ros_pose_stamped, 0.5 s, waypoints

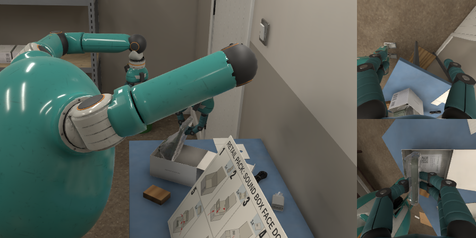R 420 -24 179, -19 33 -92, 55 -74 -38, 5, tips 0 -12 144, 12 11 146, -12 10 146. L 437 331 121, 0 -1 -100, 100 2 0, 118, tips 0 68 146, 12 -67 147, -12 -67 147. Base. Camera -297 -1015 834, 51 73 -46, 83 -55 4
right_pose: {position: {x: 0.4196, y: -0.0242, z: 0.1794}, orientation: {x: -0.932, y: -0.303, z: 0.041, w: 0.192}}
right_gripper: {position: 0.0055}
right_thumb: {thumb_x: 0.0000, thumb_y: -0.0119, thumb_z: 0.1438}
right_index: {index_x: 0.0115, index_y: 0.0112, index_z: 0.1457}
right_middle: {middle_x: -0.0115, middle_y: 0.0102, middle_z: 0.1456}
left_pose: {position: {x: 0.4367, y: 0.3312, z: 0.1210}, orientation: {x: 0.701, y: 0.713, z: -0.002, w: 0.003}}
left_gripper: {position: 0.1180}
left_thumb: {thumb_x: 0.0000, thumb_y: 0.0681, thumb_z: 0.1456}
left_index: {index_x: 0.0115, index_y: -0.0671, index_z: 0.1468}
left_middle: {middle_x: -0.0115, middle_y: -0.0668, middle_z: 0.1466}
base: {forward: 0.0000, left: 0.0000, turn_left: 0.000}

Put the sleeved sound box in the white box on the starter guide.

right_pose: {position: {x: 0.4293, y: -0.0366, z: 0.1294}, orientation: {x: -0.886, y: -0.287, z: 0.085, w: 0.354}}
right_gripper: {position: 0.0000}
right_thumb: {thumb_x: 0.0000, thumb_y: 0.0076, thumb_z: 0.1334}
right_index: {index_x: 0.0115, index_y: -0.0046, index_z: 0.1385}
right_middle: {middle_x: -0.0115, middle_y: -0.0049, middle_z: 0.1386}
left_pose: {position: {x: 0.4372, y: 0.3313, z: 0.1207}, orientation: {x: 0.701, y: 0.713, z: -0.006, w: 0.002}}
left_gripper: {position: 0.1174}
left_thumb: {thumb_x: 0.0000, thumb_y: 0.0678, thumb_z: 0.1461}
left_index: {index_x: 0.0115, index_y: -0.0671, index_z: 0.1470}
left_middle: {middle_x: -0.0115, middle_y: -0.0665, middle_z: 0.1468}
base: {forward: 0.0000, left: 0.0004, turn_left: 0.000}
